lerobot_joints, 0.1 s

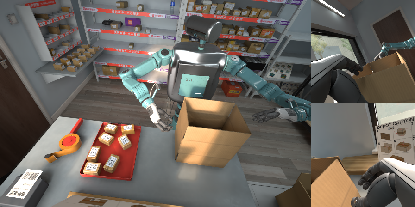R joints 65 52 -48 93 91 -51 52, 578 -183 263, -3 83 -56, 99 -3 -11, 30, tips 15 24 124, 21 69 126, 4 69 126. L joints 72 43 -37 61 128 -85 -47, 542 239 318, -11 -66 -74, -37 72 -59, 96, tips 15 12 123, 21 -106 124, 4 -106 125. Torso joints 360. Base. Camera 1052 -253 797, -75 -2 -66, -8 99 6
{"right_j1.pos": 65.2, "right_j2.pos": 52.3, "right_j3.pos": -48.2, "right_j4.pos": 93.2, "right_j5.pos": 90.8, "right_j6.pos": -51.0, "right_j7.pos": 52.5, "right_grip.pos": 31, "right_thumb_x.pos": 15.1, "right_thumb_y.pos": 24.3, "right_thumb_z.pos": 124.4, "right_index_x.pos": 20.8, "right_index_y.pos": 68.9, "right_index_z.pos": 125.7, "right_middle_x.pos": 3.8, "right_middle_y.pos": 69.4, "right_middle_z.pos": 125.8, "left_j1.pos": 72.0, "left_j2.pos": 43.3, "left_j3.pos": -36.6, "left_j4.pos": 60.7, "left_j5.pos": 128.5, "left_j6.pos": -85.5, "left_j7.pos": -46.8, "left_grip.pos": 100, "left_thumb_x.pos": 15.3, "left_thumb_y.pos": 12.2, "left_thumb_z.pos": 123.0, "left_index_x.pos": 21.2, "left_index_y.pos": -105.9, "left_index_z.pos": 124.1, "left_middle_x.pos": 3.7, "left_middle_y.pos": -106.2, "left_middle_z.pos": 125.3, "t1.pos": 359.5, "forward.pos": 0.0, "left.pos": 0.0, "turn_left.pos": 0.0}

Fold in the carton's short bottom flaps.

{"right_j1.pos": 65.4, "right_j2.pos": 53.0, "right_j3.pos": -47.7, "right_j4.pos": 94.9, "right_j5.pos": 89.6, "right_j6.pos": -50.1, "right_j7.pos": 52.7, "right_grip.pos": 31, "right_thumb_x.pos": 14.7, "right_thumb_y.pos": 24.5, "right_thumb_z.pos": 124.7, "right_index_x.pos": 20.8, "right_index_y.pos": 69.1, "right_index_z.pos": 125.7, "right_middle_x.pos": 3.8, "right_middle_y.pos": 69.4, "right_middle_z.pos": 125.8, "left_j1.pos": 75.1, "left_j2.pos": 41.1, "left_j3.pos": -35.5, "left_j4.pos": 56.6, "left_j5.pos": 128.6, "left_j6.pos": -91.6, "left_j7.pos": -54.6, "left_grip.pos": 100, "left_thumb_x.pos": 15.2, "left_thumb_y.pos": 12.4, "left_thumb_z.pos": 123.4, "left_index_x.pos": 21.1, "left_index_y.pos": -105.3, "left_index_z.pos": 124.3, "left_middle_x.pos": 3.7, "left_middle_y.pos": -106.4, "left_middle_z.pos": 125.3, "t1.pos": 359.5, "forward.pos": -0.3, "left.pos": 0.1, "turn_left.pos": 0.0}
